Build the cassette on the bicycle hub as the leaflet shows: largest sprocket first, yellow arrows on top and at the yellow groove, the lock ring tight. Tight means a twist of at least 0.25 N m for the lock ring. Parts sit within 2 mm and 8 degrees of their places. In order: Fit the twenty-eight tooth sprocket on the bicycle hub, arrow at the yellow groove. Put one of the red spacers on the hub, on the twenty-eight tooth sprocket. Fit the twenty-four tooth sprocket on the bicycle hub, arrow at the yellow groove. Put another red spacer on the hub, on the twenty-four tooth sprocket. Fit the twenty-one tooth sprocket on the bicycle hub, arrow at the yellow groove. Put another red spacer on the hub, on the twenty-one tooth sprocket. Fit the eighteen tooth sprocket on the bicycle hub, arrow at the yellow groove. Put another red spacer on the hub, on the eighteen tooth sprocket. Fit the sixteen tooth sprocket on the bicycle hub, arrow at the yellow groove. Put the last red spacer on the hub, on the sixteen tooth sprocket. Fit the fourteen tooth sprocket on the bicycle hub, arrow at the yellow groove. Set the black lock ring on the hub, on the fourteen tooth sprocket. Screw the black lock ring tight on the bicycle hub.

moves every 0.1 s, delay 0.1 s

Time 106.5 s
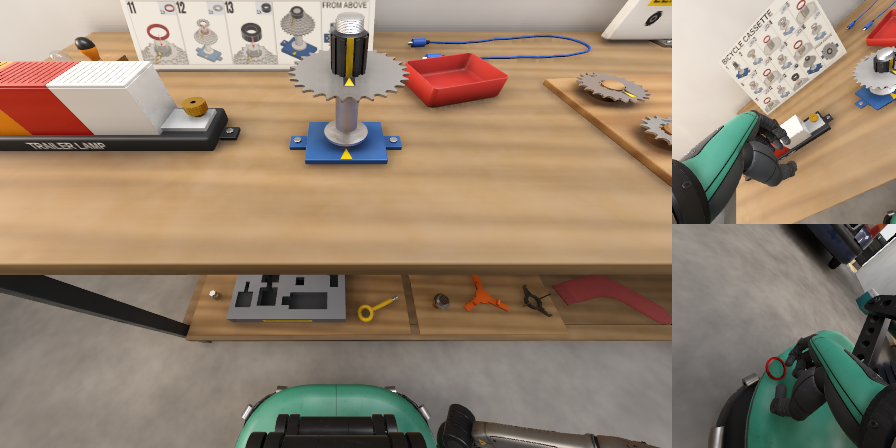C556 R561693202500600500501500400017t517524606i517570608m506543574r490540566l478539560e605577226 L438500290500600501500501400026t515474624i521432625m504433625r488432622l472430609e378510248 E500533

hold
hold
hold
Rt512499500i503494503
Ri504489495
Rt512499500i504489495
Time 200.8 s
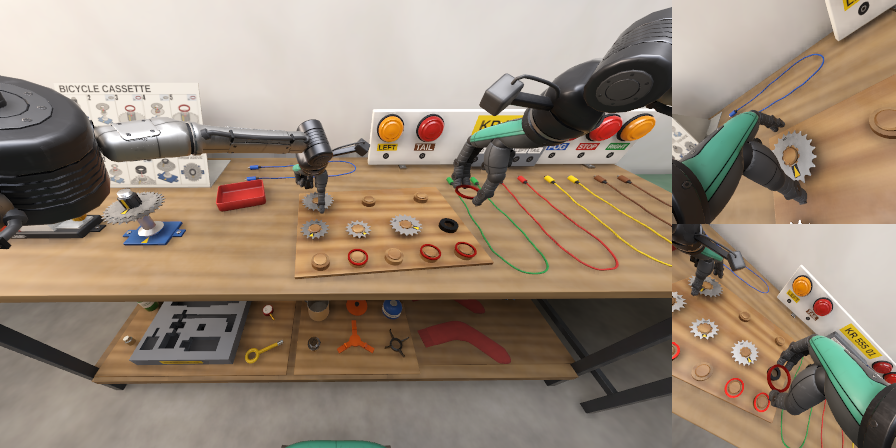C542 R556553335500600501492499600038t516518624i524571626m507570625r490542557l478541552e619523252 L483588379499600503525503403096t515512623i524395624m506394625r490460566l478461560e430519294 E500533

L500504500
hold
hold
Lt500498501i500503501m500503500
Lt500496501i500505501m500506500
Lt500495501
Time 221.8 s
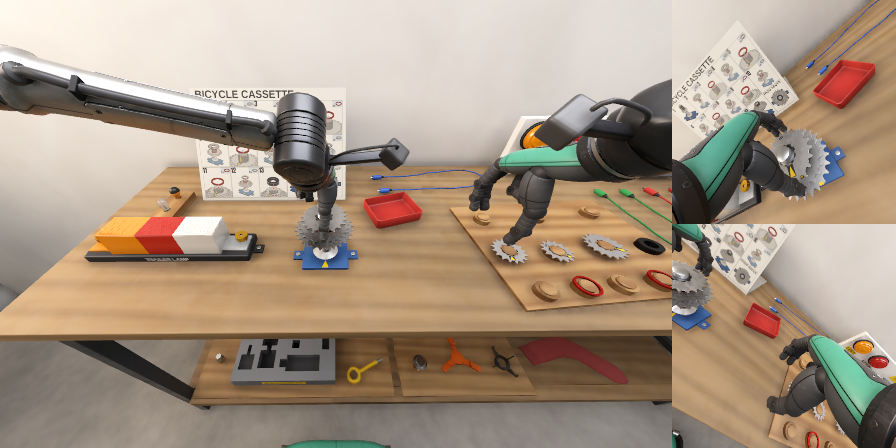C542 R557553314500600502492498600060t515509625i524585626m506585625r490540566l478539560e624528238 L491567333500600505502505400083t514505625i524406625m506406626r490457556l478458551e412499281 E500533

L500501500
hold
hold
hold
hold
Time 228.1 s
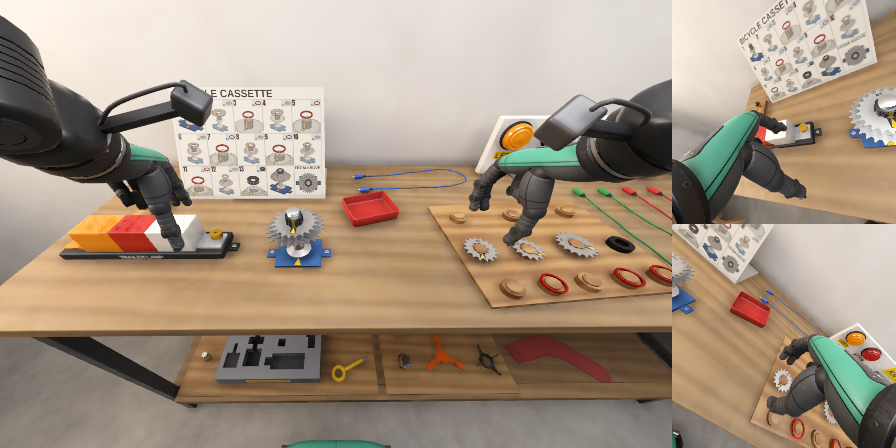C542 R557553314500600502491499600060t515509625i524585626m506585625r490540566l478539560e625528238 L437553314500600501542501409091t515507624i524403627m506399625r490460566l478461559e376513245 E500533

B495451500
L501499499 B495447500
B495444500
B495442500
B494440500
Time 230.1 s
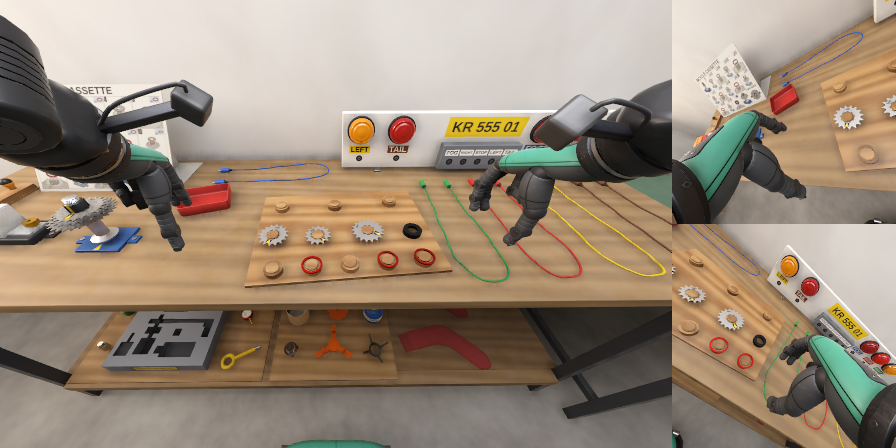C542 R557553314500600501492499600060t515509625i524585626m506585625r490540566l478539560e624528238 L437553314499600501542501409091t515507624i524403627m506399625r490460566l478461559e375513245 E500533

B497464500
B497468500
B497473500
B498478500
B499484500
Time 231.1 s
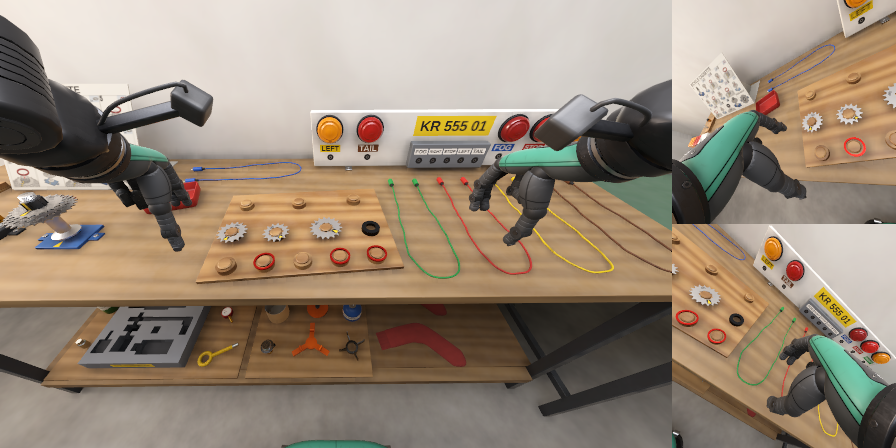C542 R557553314500600501492499600060t515509625i524585626m506585625r490540566l478539560e624528238 L437553314499600501542501409091t515507624i524403627m506399625r490460566l478461559e375513245 E500533

hold
hold
R491503501
R480507503
R469511506
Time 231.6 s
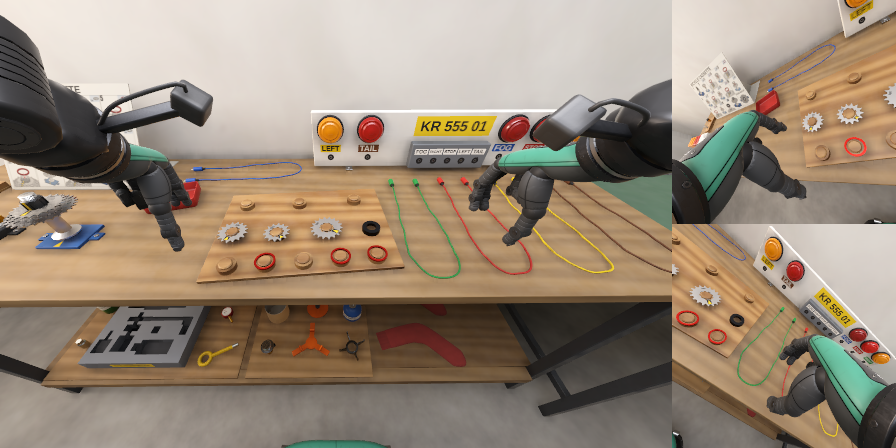C542 R556553314500600502492498600060t515509625i524585626m506585625r490540566l478539560e624527239 L437553314500600501542501409091t515507624i524403627m506399625r490460566l478461559e375513245 E500533

R463514508
R457519510
R454524512
R456530516e475495545
R462533519e474500540
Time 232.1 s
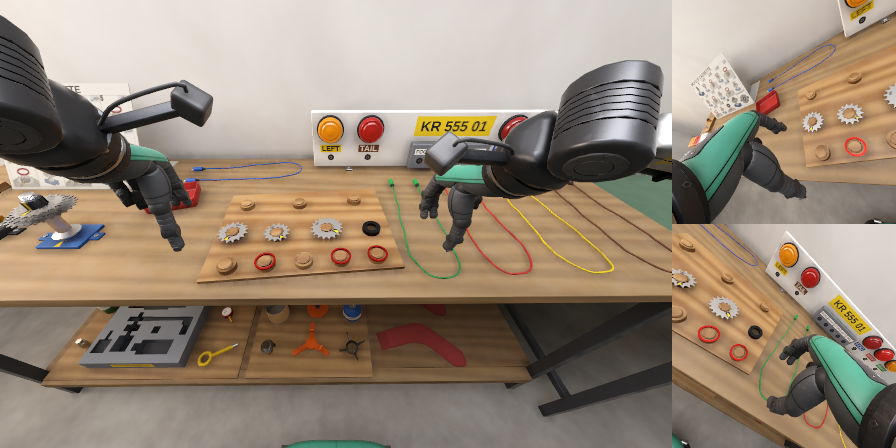C542 R536562318500600501491499600060t515509625i524585626m506585625r490540566l478539560e617524258 L437553314500600501542501409091t515507624i524403627m506399625r490460566l478461559e375513245 E500533

R470533520
R478531518
R485525515
R489519511
R494510506
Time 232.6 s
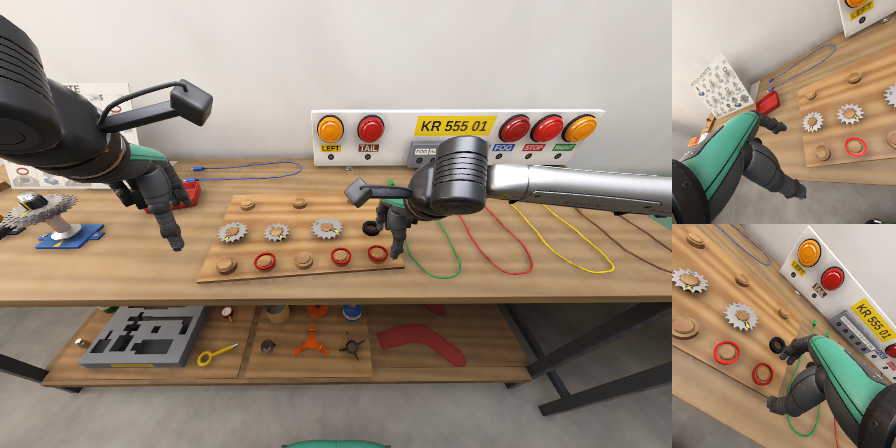C542 R522577327500600501491499600060t515509625i524585626m506585625r490540566l478539560e606527274 L437553314500600501542501409091t515507624i524403627m506399625r490460566l478461559e375513245 E500533

R498503502500499500500
hold
hold
hold
R498507501
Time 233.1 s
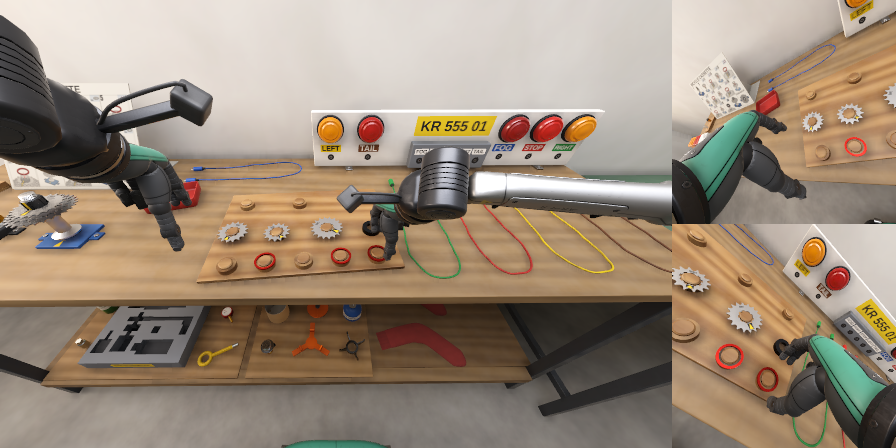C542 R520580329500600501490499600060t515509625i524585626m506585625r490540566l478539560e604528275 L437553314500600501542501409091t515507624i524403627m506399625r490460566l478461559e375513245 E500533

R497515501
R497519500
R498517500
R499514500
R500510500
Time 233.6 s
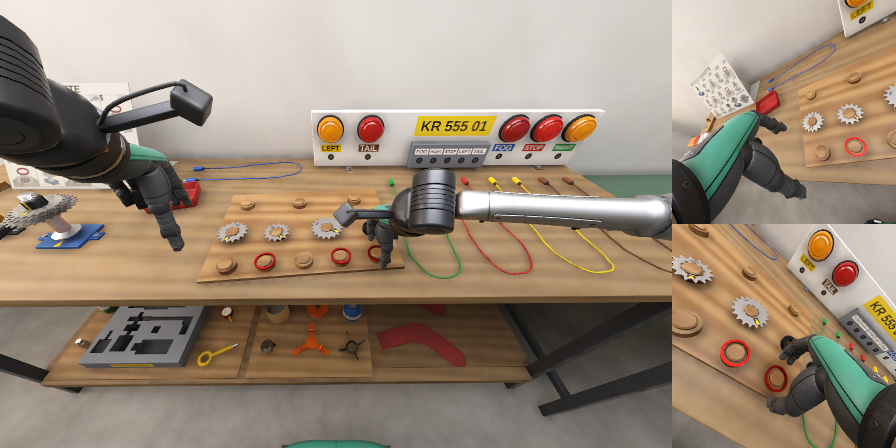C542 R519587329500600501490499600060t515509625i524585626m506585625r490540566l478539560e603530277 L437553314500600501542501409091t515507624i524403627m506399625r490460566l478461559e375513245 E500533

hold
R501502500
hold
hold
Rt500502500i500498500m500497500
Rt500504500i500496500m500495500
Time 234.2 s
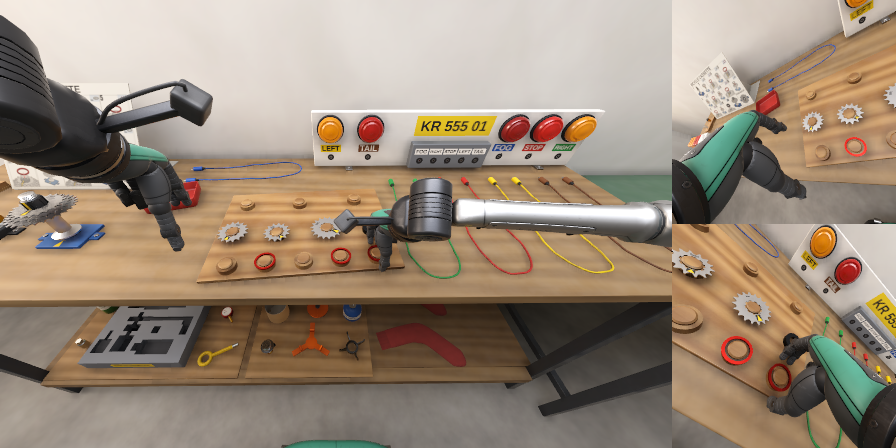C542 R519589329500600501490499600060t515509625i524585626m506585625r490540566l478539560e603532277 L437553314500600501542501409091t515507624i524403627m506399625r490460566l478461559e375513245 E500533

Rt500504500m500495500
Rt500504500i500496500m500495500
Rt500504500i500495500m500495500
Rt500504500i500495500m500495500
Rt500504500i500495500m500495500
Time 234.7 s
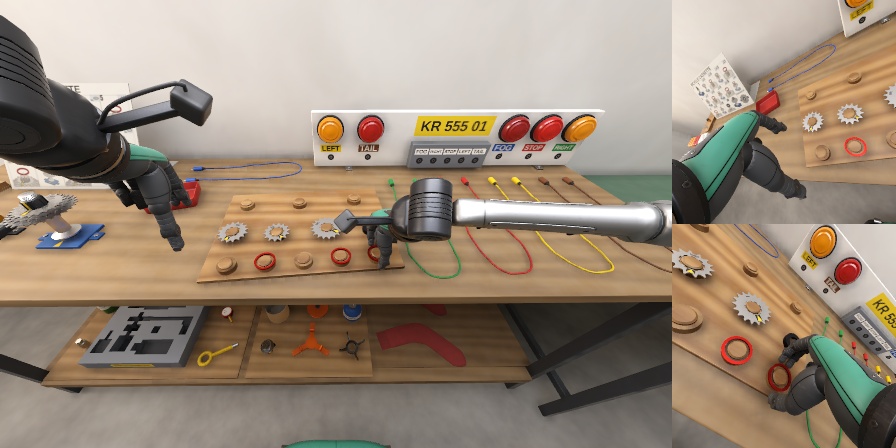C542 R519589329500600501490499600048t515515625i524579626m506577625r490540566l478539560e603532277 L437553314500600501542501409091t515507624i524403627m506399625r490460566l478461559e375513245 E500533

Rt500504500i500494500m500495500
Rt500504500i500494500m500495500
Rt500504500i500494500m500495500
Rt500502500i500498500m500499500
Rt500506499i500497499m500498499r500500499l501500499
Rt500509499i499497499r500500497l501500497
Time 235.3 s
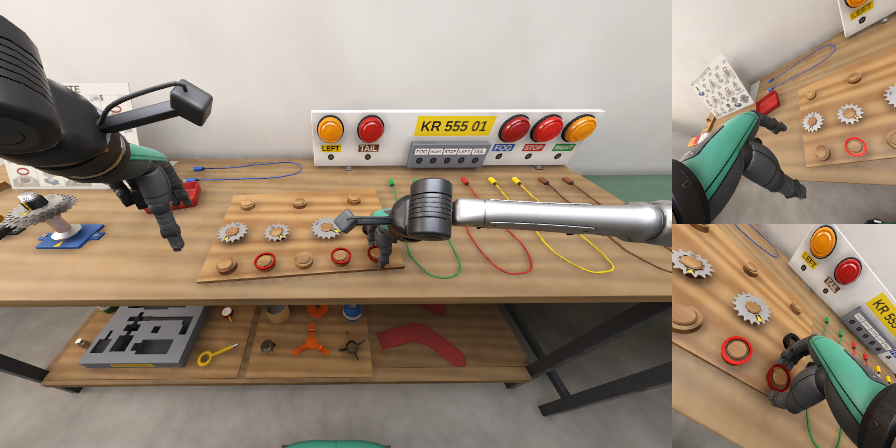C542 R519589329500600501490499600039t515518625i524572626m506571626r490540566l478539560e603532277 L437553314500600501542501409091t515507624i524403627m506399625r490460566l478461559e375513245 E500533

Rt501510499i499495499m500495499
Rr500500497
Ri500494499r500500497l500500497
hold
Rr500500497
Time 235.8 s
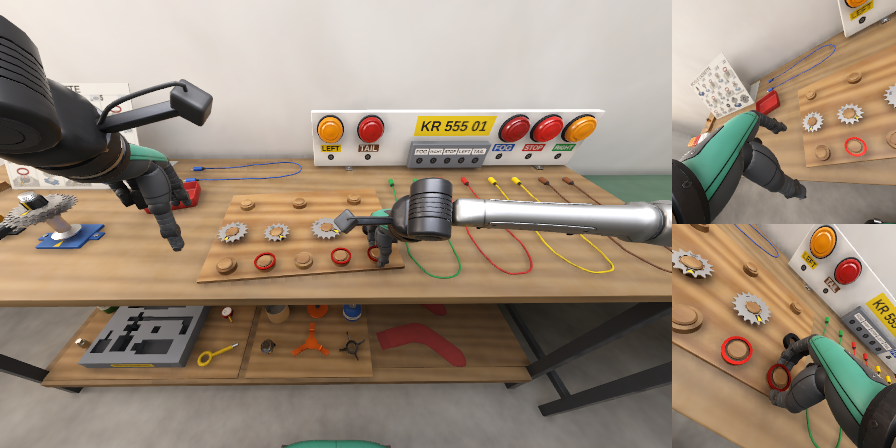C542 R519589329500600501490499600037t515519625i524572626m506571626r490540562l479539556e603532277 L437553314500600501542501409091t515507624i524403627m506399625r490460566l478461559e375513245 E500533

R500498499r500501497l500501498
R500496499
R500495500
R500494500i499495499r499501499l500501499
R500492500
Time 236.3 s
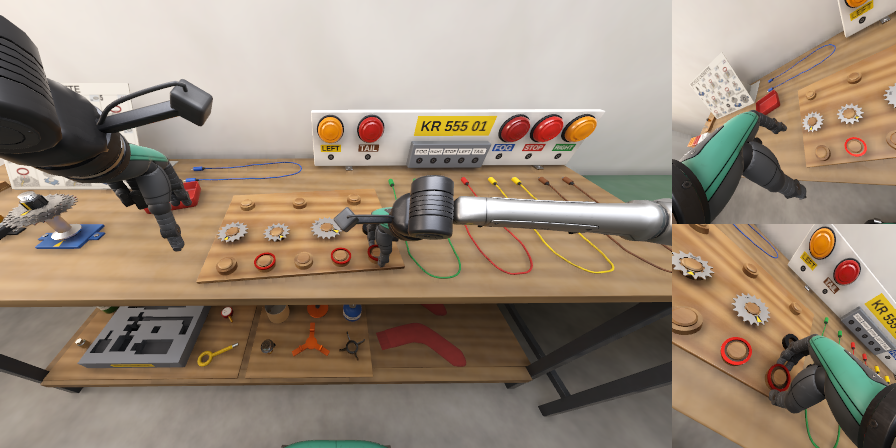C542 R519588329500600501490499600037t515519625i524571626m506571626r490541559l479540553e603531277 L437553314500600501542501409091t515507624i524403627m506399625r490460566l478461559e375513245 E500533

R500489500
R500483500
R501476500 L502500500
R507467502 L511502503
R515461504 L523506506
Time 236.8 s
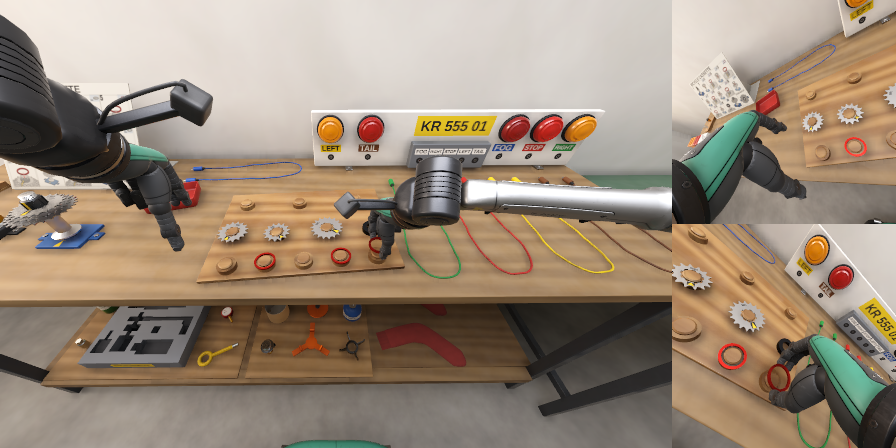C542 R519581329500600501491499600037t515519625i524571626m506571626r490541558l478541552e604528276 L437553314500600501542501409091t515507624i524403627m506399625r490460566l478461559e375513245 E500533

R527457507e515484481 L537509510
R539458509 L548511513
R548463508 L556513516e544471546
R553471506 L560516519e553477548
R551478504 L559519524e556486546
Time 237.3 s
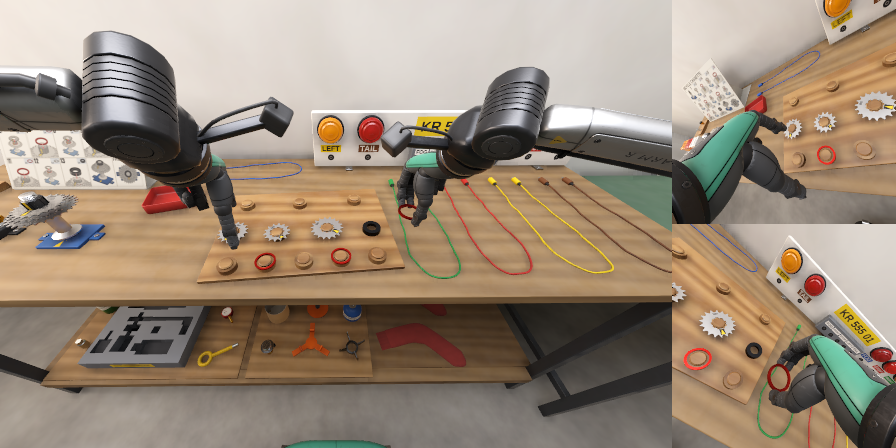C542 R534561333500600501490499600037t515519625i524571626m506571626r490541558l478541552e612523266 L456558320499600501542501409091t515507624i524403627m506399625r490460566l478461559e389501262 E500533

R545485503 L556523530e556497543
R535489502500500500500 L548527538e552506538
R526492501 L539530543e546513532
R514495501 L531529542
L525526538
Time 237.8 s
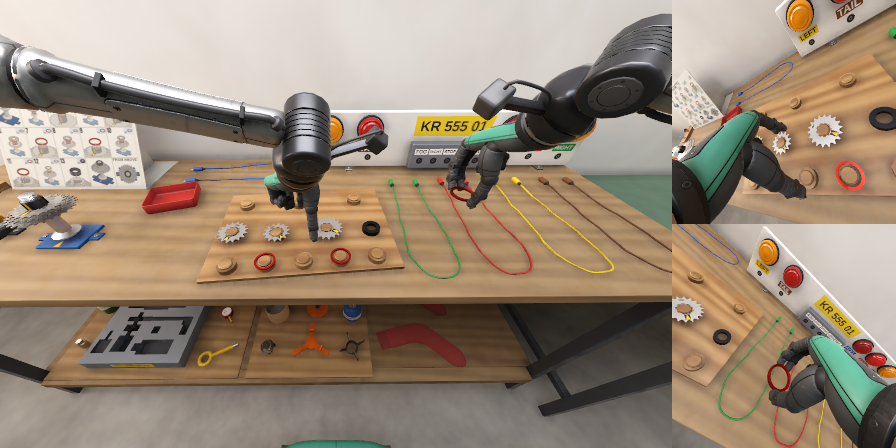C542 R555553334500600501491499600037t515519625i524571626m506571626r490541558l478541552e619525252 L482570336499600500543501410091t515507624i524403627m506399625r490460566l478461559e416500283 E500533

L519520531
L513515524
L506507513
L501502505
hold
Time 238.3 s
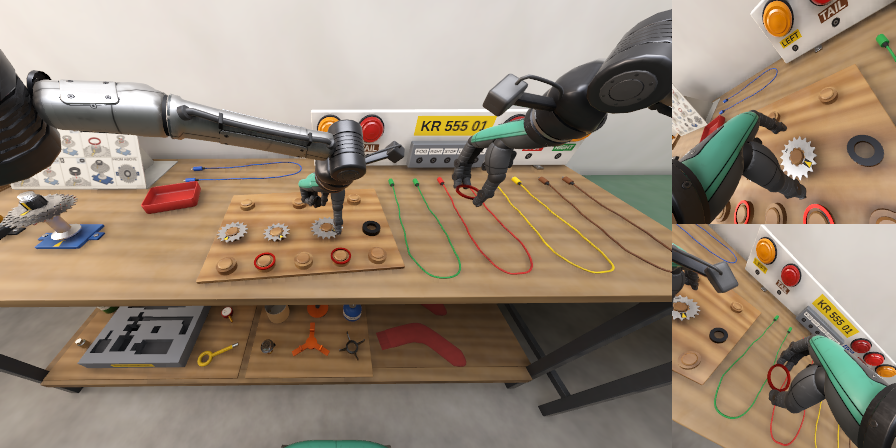C542 R556553334500600501491499600037t515519625i524571626m506571626r490541558l478541552e620525252 L492580350499600501542501409091t515507624i524403627m506399625r490460566l478461559e429508291 E500533

hold
hold
hold
L499505500500497500500
L497511500500495500500
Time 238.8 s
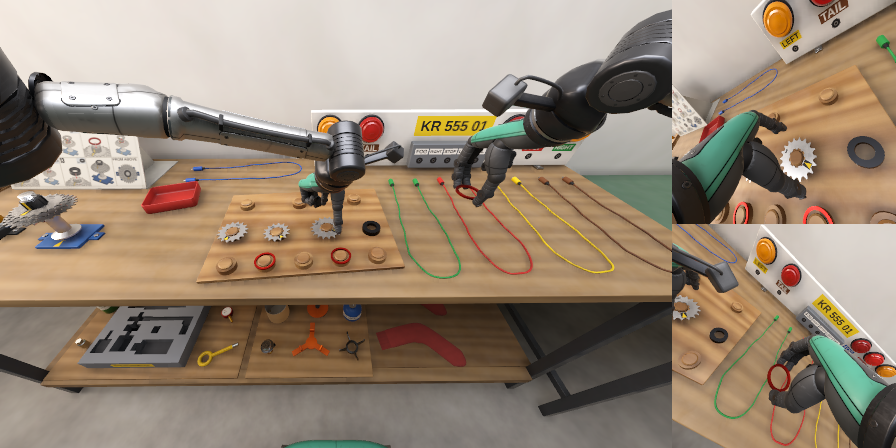C542 R556553334500600501491499600037t515519625i524571626m506571626r490541558l478541552e620525252 L491580350499600501543501410091t515507624i524403627m506399625r490460566l478461559e428508291 E500533

L497516501501494500500e505506503
L498516501501494500500e507505503
L499515500e507505503
L500512499500498500500
L499510499
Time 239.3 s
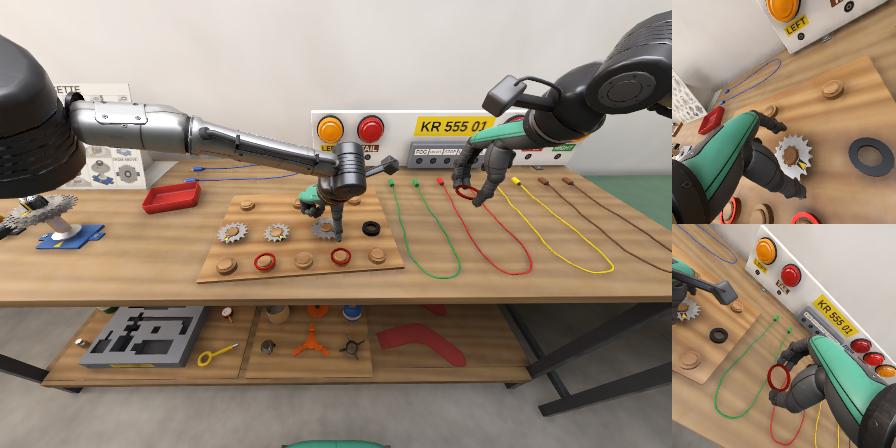C542 R556553334500600501491499600037t515519625i524571626m506571626r490541558l478541552e620525252 L490588351499600502550502414091t515507624i524403627m506399625r490460566l478461559e431511292 E500533

L500507500
hold
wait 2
Lt500496500m500503500
Lt500494500i500497498m500505500
Li500497498m500505500
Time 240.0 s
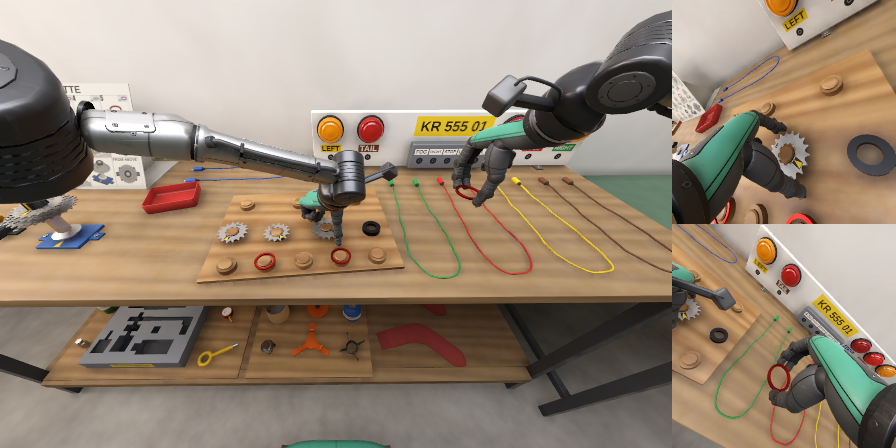C542 R556553334500600501491499600037t515519625i524571626m506571626r490541558l478541552e620525252 L490590351499600502551502414090t515507624i524403627m506399625r490460566l478461559e432512293 E500533

Lt500495500i500497498m500505500
Lt500494500i500497498m500505500
Lt500494500i500496498m500505500
Lt500495500i500492498m500505500
Lt500495500m500505500
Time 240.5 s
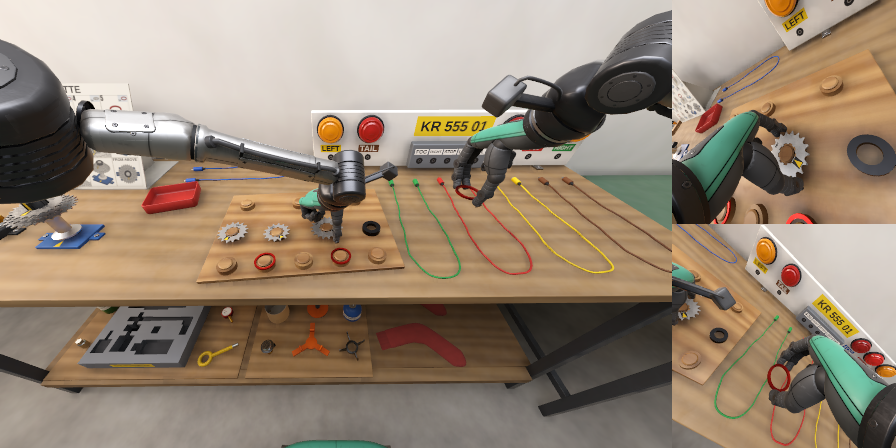C542 R556553334500600501491499600037t515519625i524571626m506571626r490541558l478541552e620525252 L490590351499600502551502414076t515497624i523405627m506407625r490460566l478461559e432512293 E500533

Lt500499500m500501500
Lt500494501i500499500m500502500r500500499
Lt500490501i500503501m500504500r500500497l501500497
Lt500490500
Lr500500497
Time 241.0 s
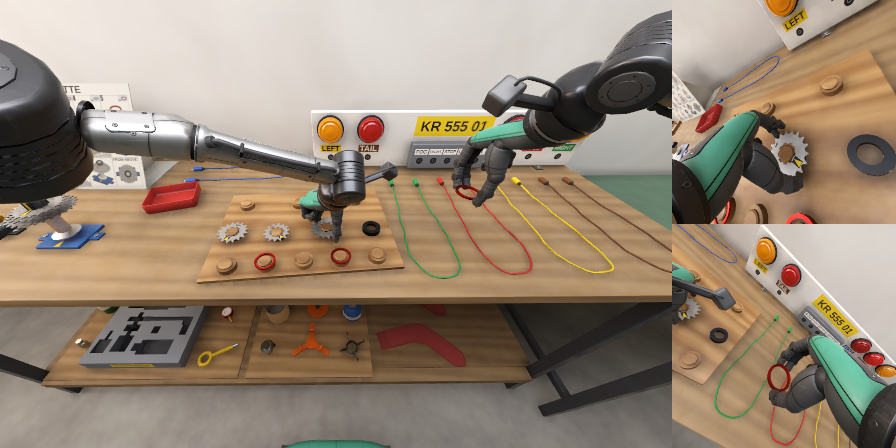C542 R556553334500600501491499600037t515519625i524571626m506571626r490541558l478541552e620525252 L491590351499600502551502414077t516495625i523398626m506409625r490460565l479461559e432512293 E500533

Lr500500497l501499497
Lt499493500
Lr500500497
Lr500500497l500500498
Lt500492500l500500498
L499498500r500499497l500500498
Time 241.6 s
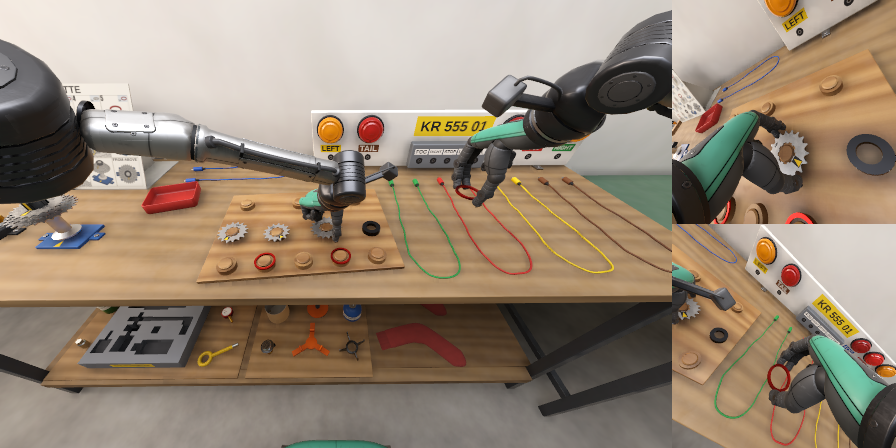C542 R556553334500600501491499600037t515519625i524571626m506571626r490541558l478541552e620525252 L491590351499600502551502414075t515495624i523400626m506409625r490460560l479460554e432512293 E500533

L499497500l500499498
L499495500
L500493500r500499499l500499499
L500491500l500499499
L500489500i500501500m500506499r500499499
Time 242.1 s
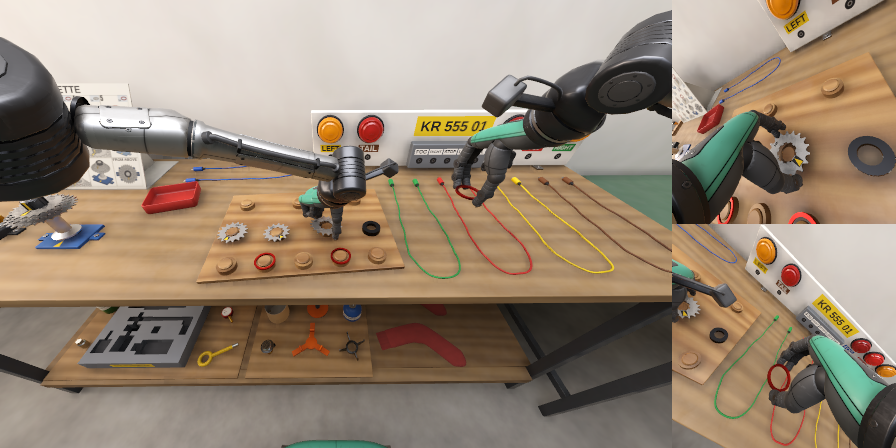C542 R556553334500600501491499600037t515519625i524571626m506571626r490541558l478541552e620525252 L491588351499600502551502414075t516494624i523400626m506408626r490459557l478459551e431511292 E500533

L499482499m500507499r499499499
L497474498500501500500t499493500l500499500
L492469494500506500500r499499499e484482490
L484468488500514500500
L471464481500523500500
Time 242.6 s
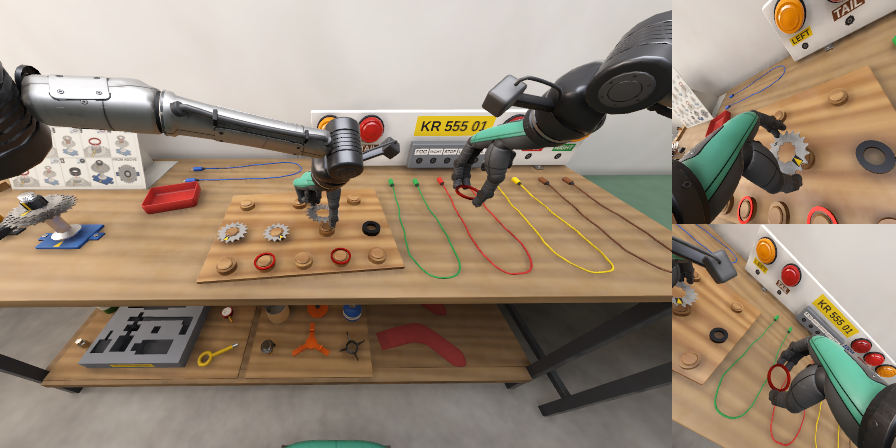C542 R556553334500600501491499600037t515519625i524571626m506571626r490541558l478541552e619525252 L488577349499600502546502411074t515494624i523401626m506408625r490458556l478458551e428507290 E500533

L460461476499530500500
L450463475499534500500e423498453
L443468478499535500500e424511445
L438476483499535500500e431524442
L437482488499535500500
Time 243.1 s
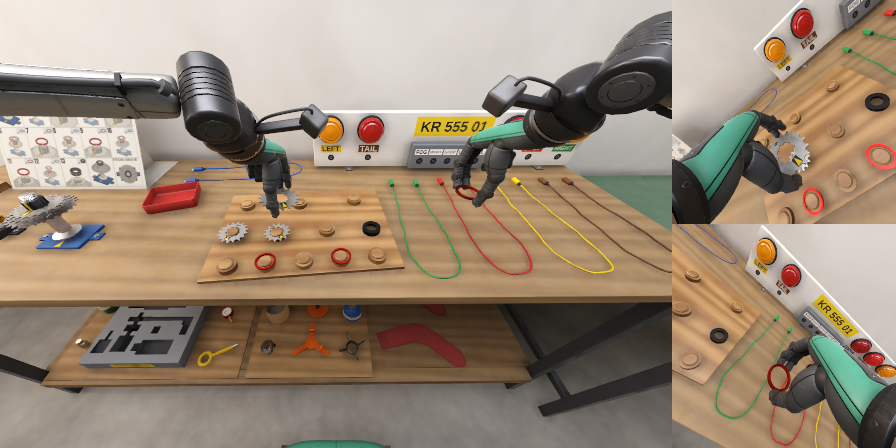C542 R556553334500600501491499600037t515519625i524571626m506571626r490541558l478541552e620524252 L466559338500600502494502400074t515494624i523401626m506408625r489457556l478458551e394503270 E500533

L440485492499532500500
L447489494499528501500
L458491495499523501500
L469493496499517501500
Rt500509498m500496498r500501499 L483496498500510500500
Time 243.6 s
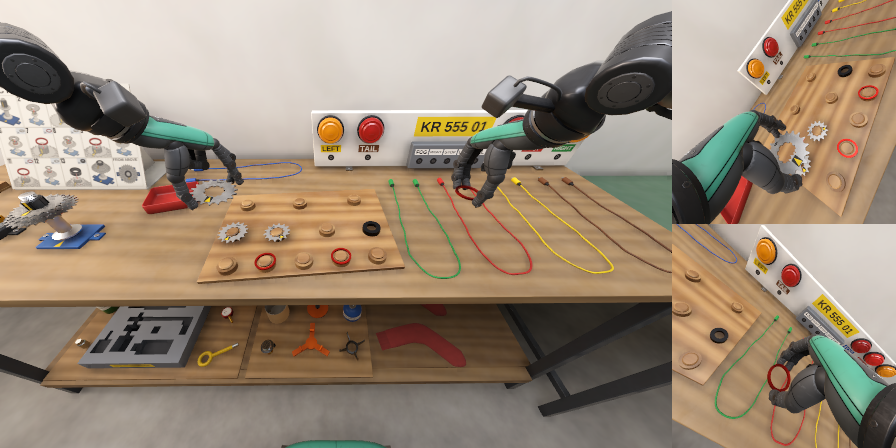C542 R556553334500600501491499600037t515519625i524571626m506571626r490541558l478541552e620525252 L439553334501600501448502415074t515494624i523401626m506408625r489457556l478458551e375518248 E500533

hold
hold
hold
L500499500
B500503500
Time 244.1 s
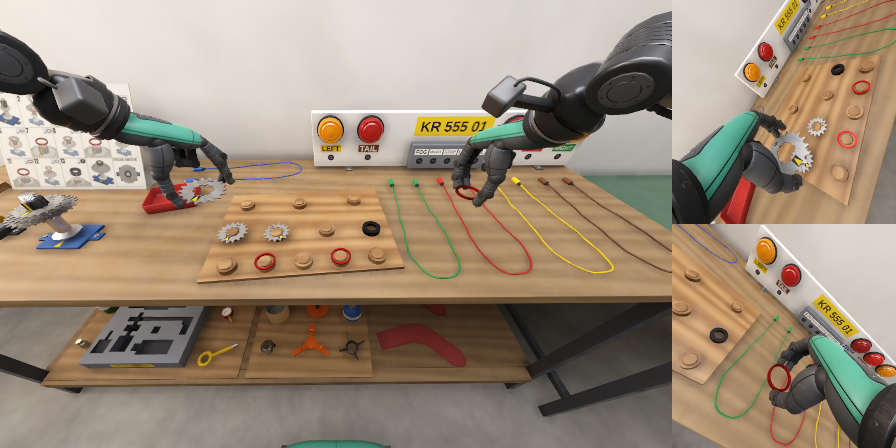C542 R556553334500600501491499600037t515519624i524571626m506570625r490542557l478541552e620525252 L436553334501600501443502418074t515494624i523401626m506408625r489457556l478458551e373520246 E500533

B501509500
B502516500
B502523500
B503529500
B503535500
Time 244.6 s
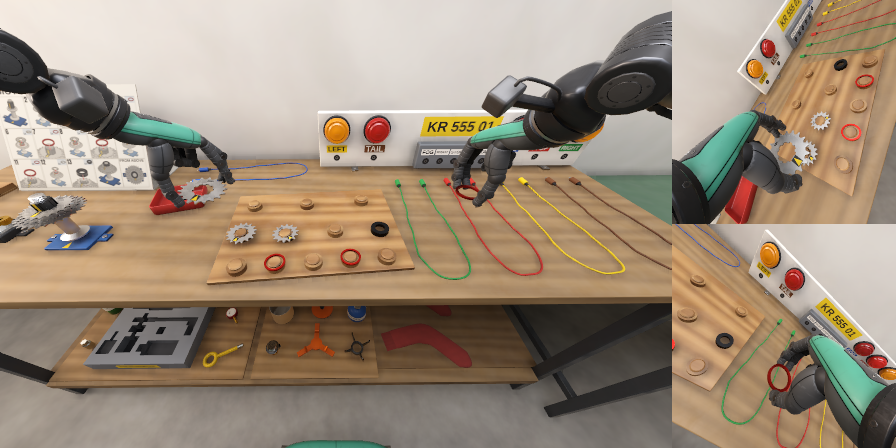C542 R556553334500600501491499600037t515519624i524571626m506570625r490542557l478541552e621525252 L436553334501600501443502418074t515494624i523401626m506408625r489457556l478458551e375520246 E500533

B504540500
B504546500
B505551500
B506556500
B506560500
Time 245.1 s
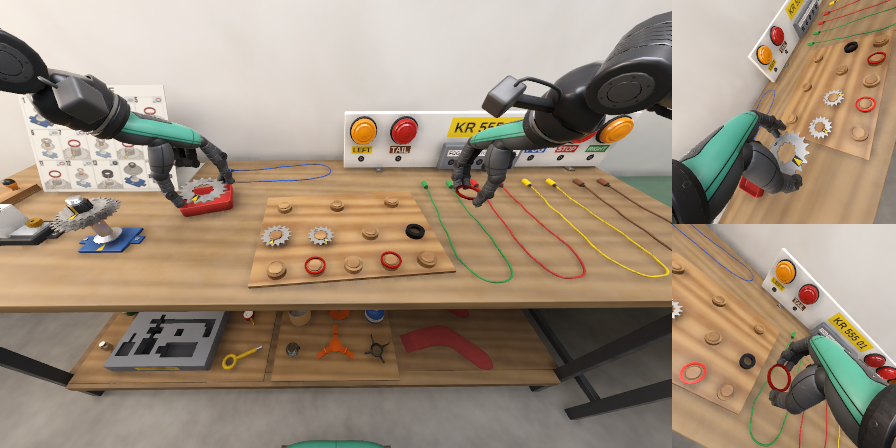C542 R556553334500600501491499600037t515519624i524571626m506570625r490542557l478541552e622525252 L436553334501600501443502418074t515494624i523401626m506408625r489457556l478458551e376520246 E500533

B506564500
B506566500
B507569500
B507570500
B507572500
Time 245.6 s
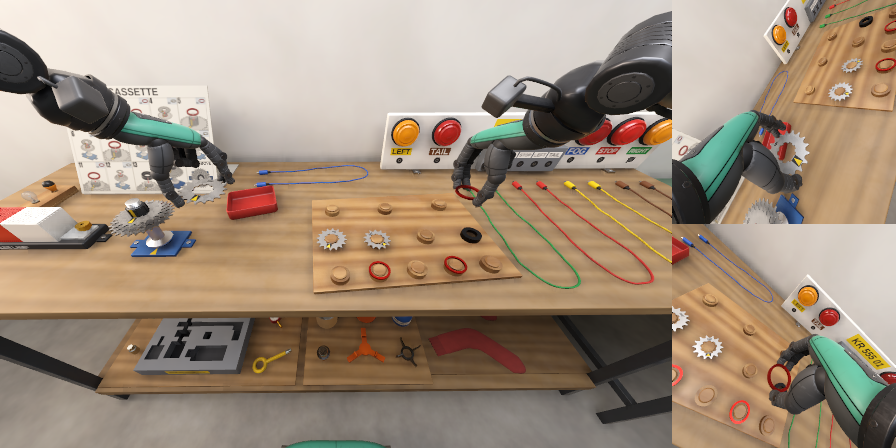C542 R556553335500600501491499600037t515519624i524571626m506570625r490542557l478541552e623525252 L436553334501600501443502418074t515494624i523401626m506408625r489457556l478458551e377520246 E500533

B507572501
B508573501
B508572500
B507570500
B506568500
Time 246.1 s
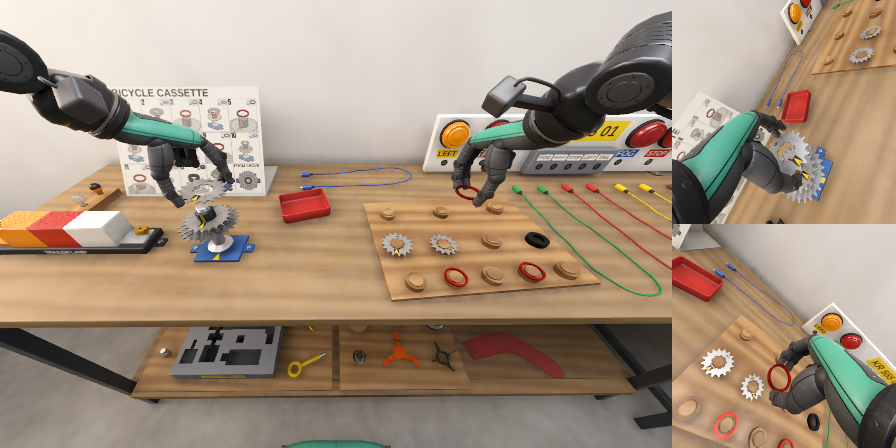C542 R556553334500600501491499600037t515519624i524571626m506570625r490542557l478541552e623525252 L436553334501600501443502418074t515494624i523401626m506408625r489457556l478458551e377520246 E500533

B506566500
B506563500
B506559500
R501500500 B506554500
B505550500
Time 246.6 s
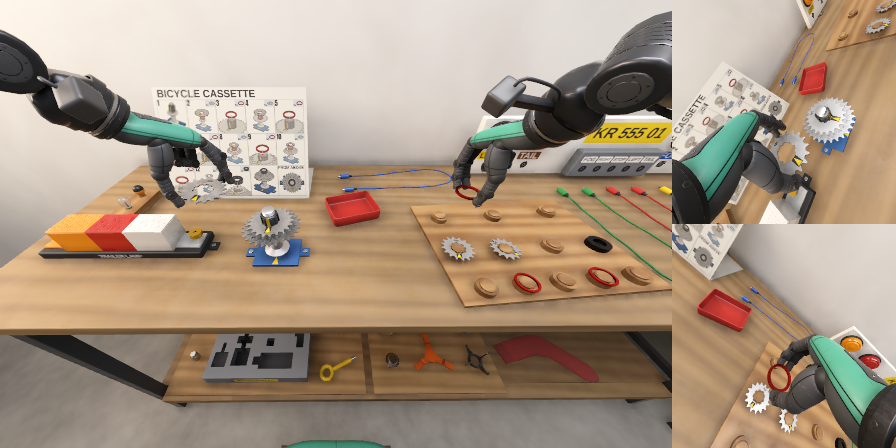C542 R556553334500600501491499600037t515519624i524571626m506570625r490542557l478541552e623525252 L436553334502600501443502418074t515494624i523401626m506408625r489457556l478458551e377520246 E500533

B504545500
B504539500
B504533500
B503527501
B502521500
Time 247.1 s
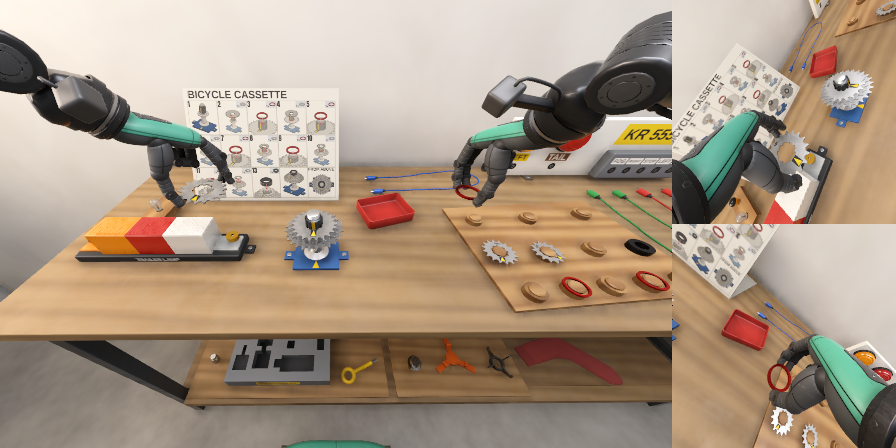C542 R556553334500600501491499600037t515519624i524571626m506570625r490542557l478541552e622525252 L436553334502600501443502418074t515494624i523401626m506408625r489457556l478458551e376520246 E500533

B501514500
B500507500
hold
hold
hold
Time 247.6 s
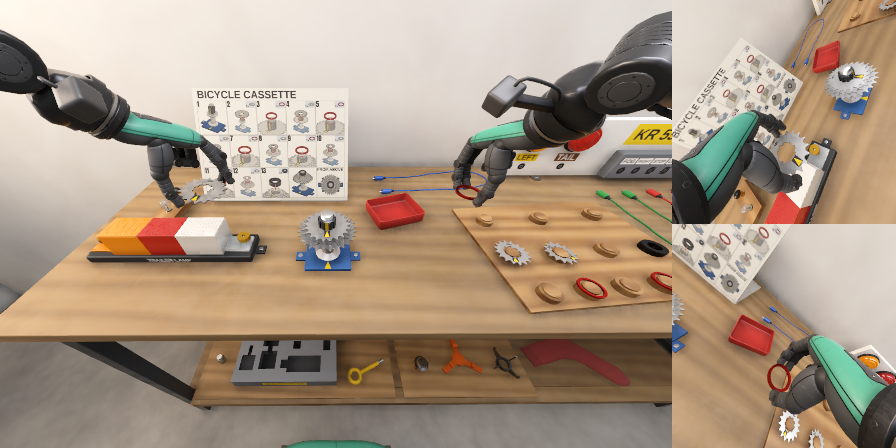C542 R556553334500600501491499600037t515519624i524571626m506570625r490542557l478541552e620525252 L436553334501600501443502418074t515494624i523401626m506408625r489457556l478458551e374520246 E500533

hold
hold
hold
hold
hold
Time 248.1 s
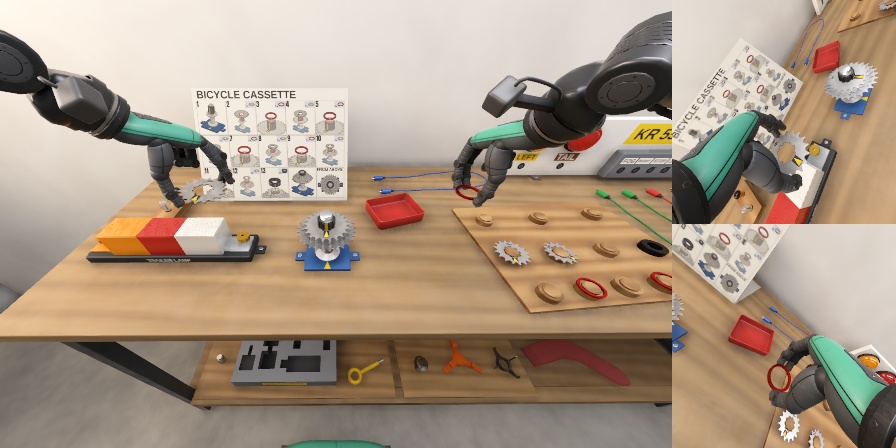C542 R556553334500600501491499600037t515519624i524571626m506570625r490542557l478541552e620525252 L436553334501600501443502418074t515494624i523401626m506408625r489457556l478458551e374520246 E500533

R489499500
R475499499
R460498499
R452498500
R444497500
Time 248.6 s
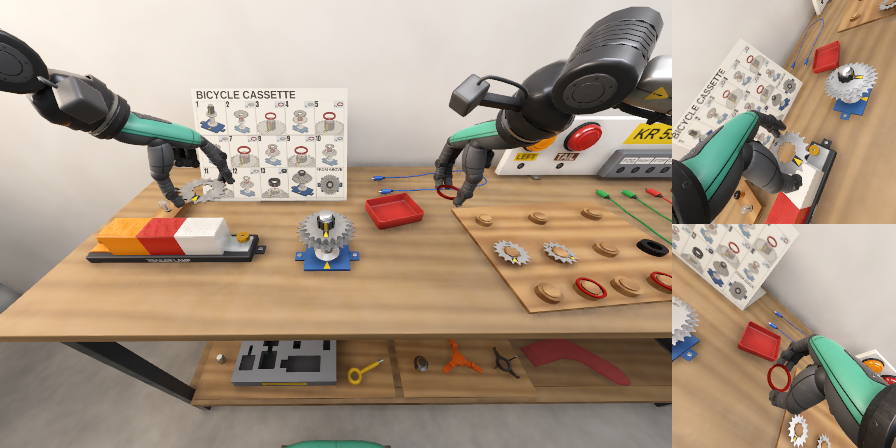C542 R545553334500600501491499600037t515519624i524571626m506570625r490542557l478541552e617523258 L436553334501600501443502418074t515494624i523401626m506408625r489457556l478458551e374520246 E500533

R438498499e466484542
R434498499500500500500e459482542
R434499498e454483539
R436501497500500500500
R440505496
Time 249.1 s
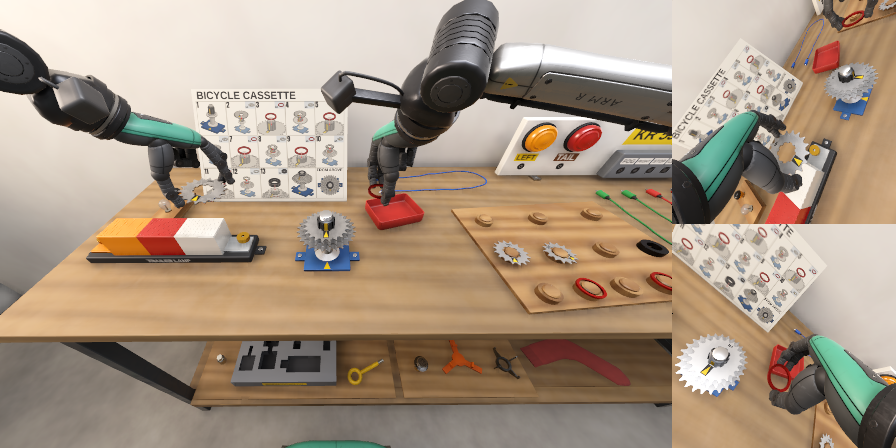C542 R513552333500600501491499600037t515519624i524571626m506570625r490542557l478541552e599516278 L436553334501600501443502418074t515494624i523401626m506408625r489457556l478458551e374520246 E500533

R448509497500500500500
R458513497
R475516497
R489516498
R499511499
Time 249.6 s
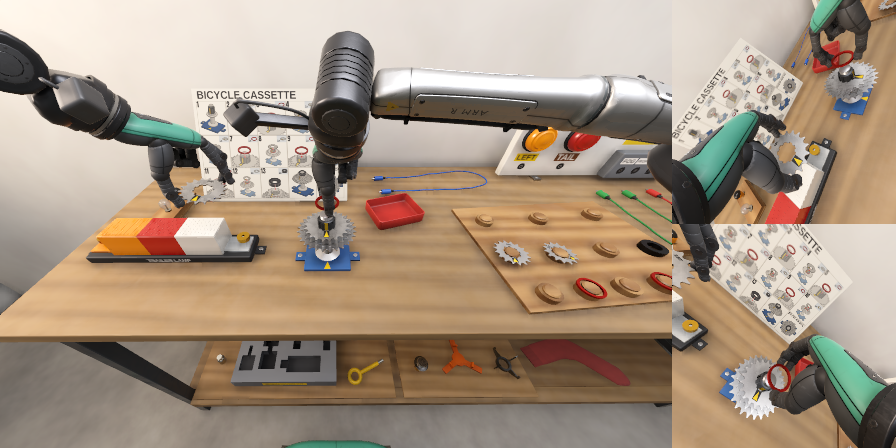C542 R492558332501600500491500600037t515519624i524571626m506570625r490542557l478541552e579514289 L436553334501600501443502418074t515494624i523401626m506408625r489457556l478458551e374520246 E500533

hold
R501500500
hold
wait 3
R499503499t502509498i499495499m500497499
R499507499499500499500
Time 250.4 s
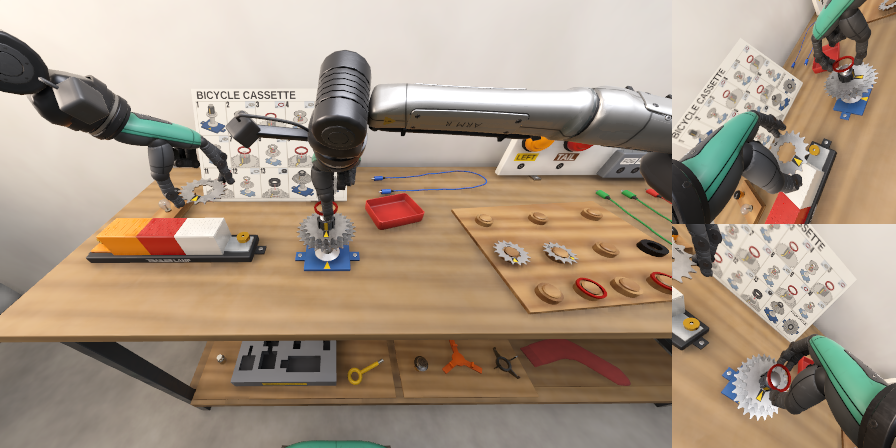C542 R492560332500600500491500600037t515519624i524571626m506570625r490542557l478541552e579515290 L436553334501600501443502418074t515494624i523401626m506408625r489457556l478458551e374520246 E500533

R499510499
R499509500
R500508499
R500506499t500509499
R500504500
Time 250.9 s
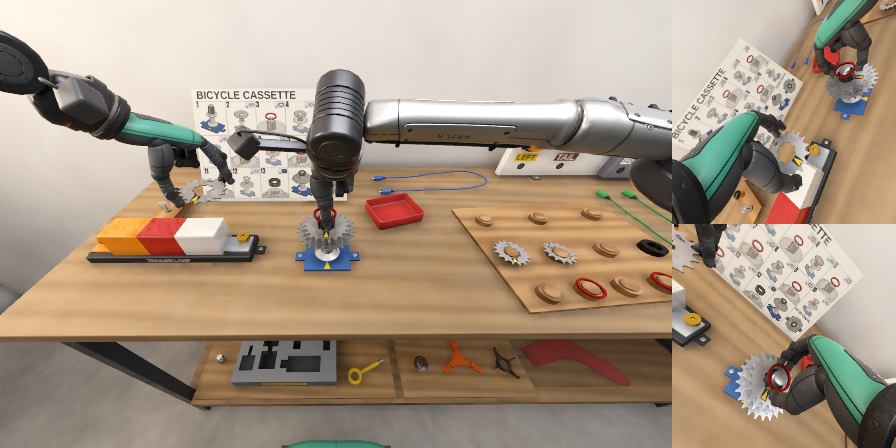C542 R491564332501600499491501600037t516519624i524572626m506571625r490542557l478541552e578517290 L436553334501600501443502418074t515494624i523401626m506408625r489457556l478458551e374520246 E500533

hold
R501501500
hold
R501501500
R500500501
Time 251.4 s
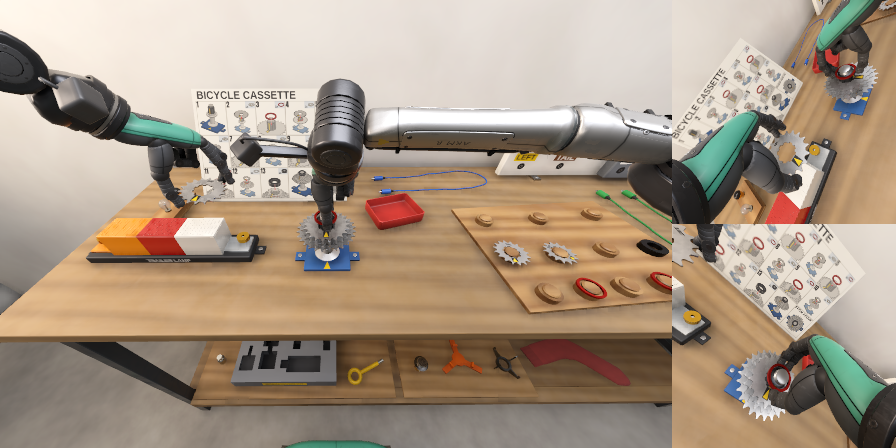C542 R492566332501600499491501600037t516519624i524571626m506570625r490542557l478541552e579517290 L436553334501600501443502418074t515494624i523401626m506408625r489457556l478458551e374520246 E500533

R500501500
hold
Rt499509499
R500500500
R500501500
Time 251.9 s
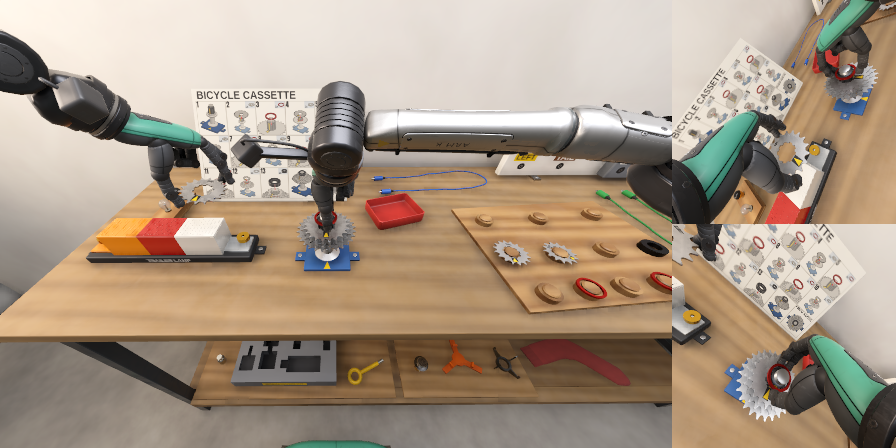C542 R492566332501600499491501600037t516519624i524571626m506571625r490542557l478541552e579518290 L436553334501600501443502418074t515494624i523401626m506408625r489457556l478458551e374520246 E500533

hold
R500502500
hold
R500501499
R500500499
